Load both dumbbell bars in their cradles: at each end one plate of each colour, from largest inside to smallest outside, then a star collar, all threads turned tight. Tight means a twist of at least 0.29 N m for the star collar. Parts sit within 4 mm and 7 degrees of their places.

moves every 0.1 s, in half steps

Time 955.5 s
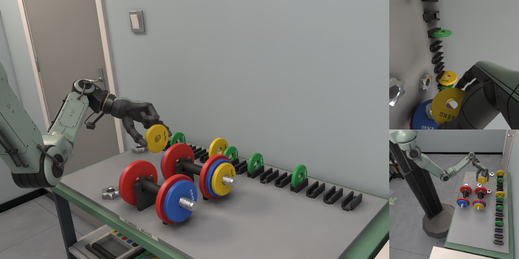C519 R460603531558558444569500572053t520508649i519607650m508554576r487552567e400587457

R504574491
R514554485
R516540481
R512522486
R505508494
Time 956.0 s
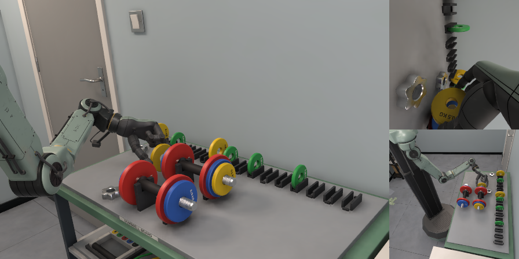C519 R463616527558559444569500572053t520508649i519607650m508554576r487552567e400590451

hold
hold
hold
R506496492
R513494482
R522496475
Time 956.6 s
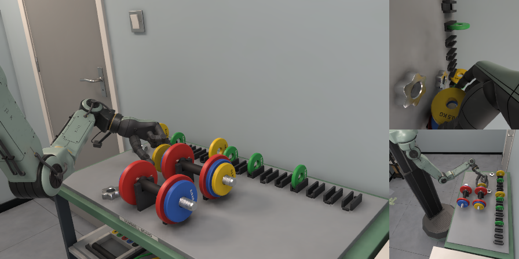C519 R465616526558559444569500572053t520508649i519607650m508554576r487552567e401590450

R528496471
R529498470t499543492i505456493
R527498473
R514498485
R504496496
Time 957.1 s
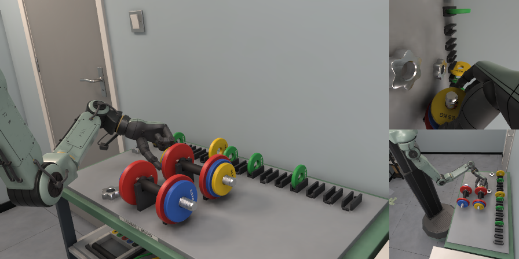C519 R471615519558559444569500572053t519508649i522607650m508554576r487552567e402592444

hold
hold
R501500498t500522498i500478499
Rt500501500i500500501
Rt500499500i500501500
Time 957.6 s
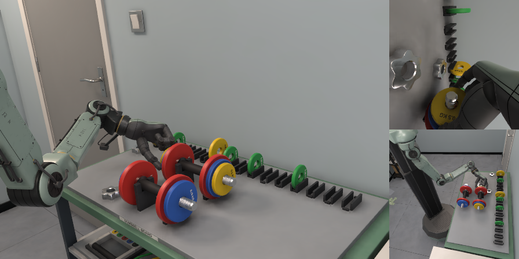C519 R471615519558559444569500572055t519507649i522607651m508554576r487552567e402592444

hold
R501500498t499500500i500500499
Rt499500500i500501500
Rt499496500i500505500m500500501r500500501
Rt499489500i498509500m500499506r500498505
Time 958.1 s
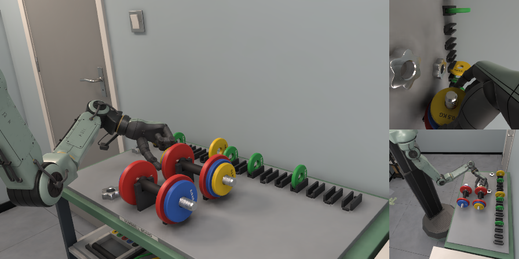C519 R472615519558559444570500572059t520504649i523611650m508554576r487552567e402592444

Rt499486499i497512498m500500507r500497508
Ri498506499m500500507r500497508
Rt501498500i499501500m500500506r500499506
Rt501503501i500497501m500499505r500500504
R496492503m500499505r500500503
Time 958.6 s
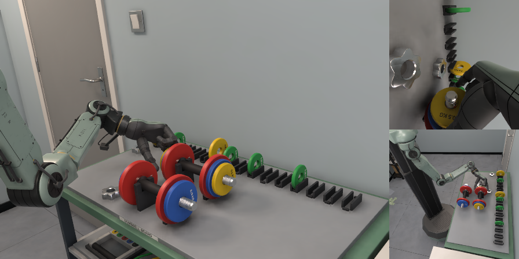C519 R472615519558559444569500572075t520493648i520620650m508553587r487549578e402592444

R490478511i500497500
R488460523
R493440537
R510438556503500499500
R536452574504500497500
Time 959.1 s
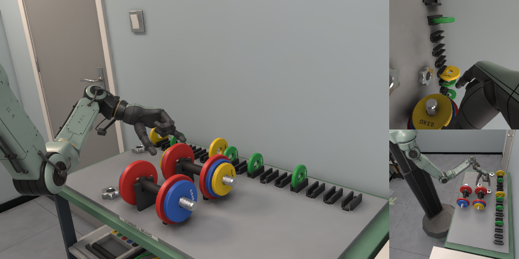C519 R471604527559559445569499572071t520495649i520617650m508553590r487548579e403588454

R561472578502500496500
R579490569504500497500
R592508553506500496500
R599524534
R597538520504498496500
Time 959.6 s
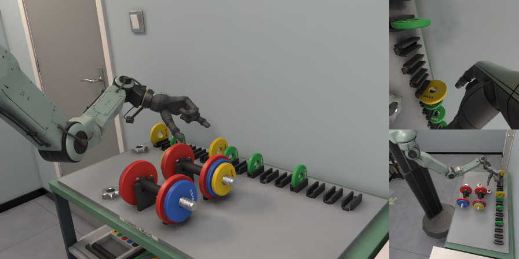C519 R492602544559559445570495571071t520495649i520617650m508553590r487548579e414576471

R589548511
R569558506505498498500
R539564502
R516562499
R505554498
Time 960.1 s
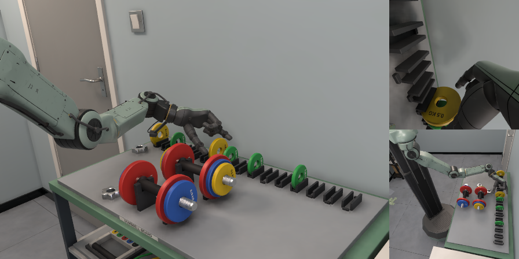C519 R508617546561559446570493571071t520495649i520617650m508553590r487548579e422571474

R501538498
hold
hold
hold
hold
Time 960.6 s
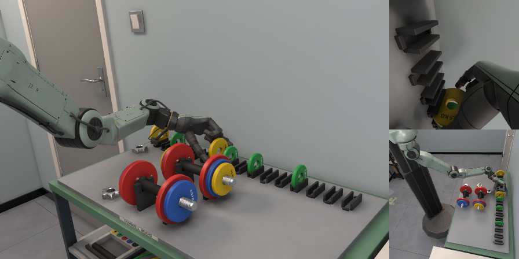C519 R508622546561559447570492571071t520495649i520617650m508553590r487548579e422570475

Rt500502499i500495500
Rt500506499i500492500
Rt499509500i499490500
Rt499510500i499490500
Rt500511500i500499500
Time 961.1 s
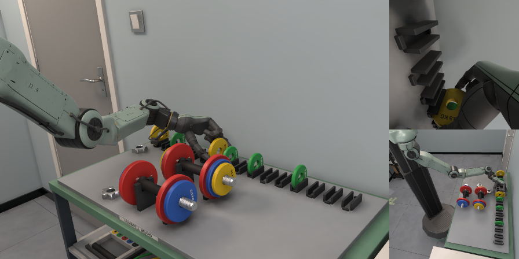C519 R508622546561559447569492571057t519504649i519607650m508553590r487548579e422571475

Rt500502500i500498500
Rt501514500i501483500m500500498r500500499
Rt502529498i503465497m500499496r500500496
Rt503543494i505454493
Rm500500496r500500496
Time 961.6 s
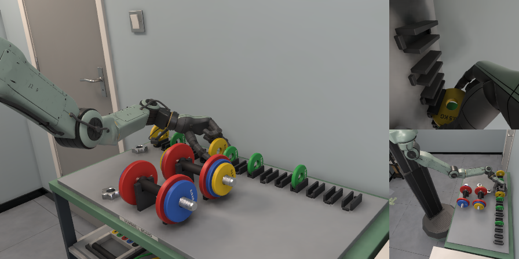C519 R508622546561559447569492571053t519506649i520605650m508552586r487548576e422570475

Rt503545493i504454492m500500496r500500497
Rm500500496r500500497
Rm500500496r500501497
R500500500
Ri506455492m500500496r500501497
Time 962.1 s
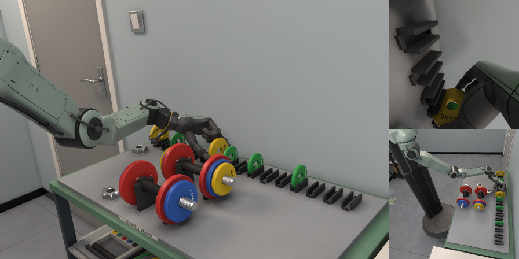C519 R508622546561559447570492571054t519506649i518605650m508552580r487549571e422570475

hold
Rm500501497r500501497
R500494500
R500482500
R496458500m500501499r500501499
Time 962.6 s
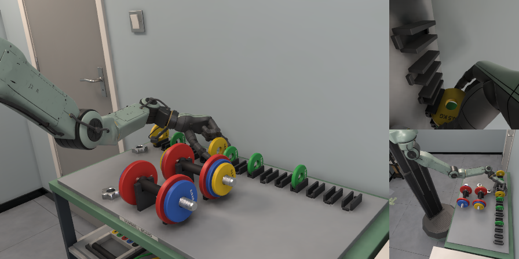C519 R508620546561559447570493571054t521506649i520605650m508553577r487550568e422571474

R490430502
R463434502
R424460504
R398488502
R392498497
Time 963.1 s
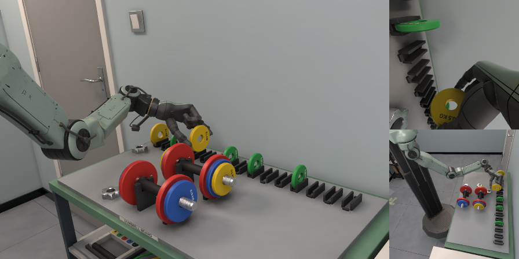C519 R491609547561559448569492572054t521506649i520605650m508554576r487551568e414576471

R394500484
R399500469
R405500452
R412500440t500545493
R418498432
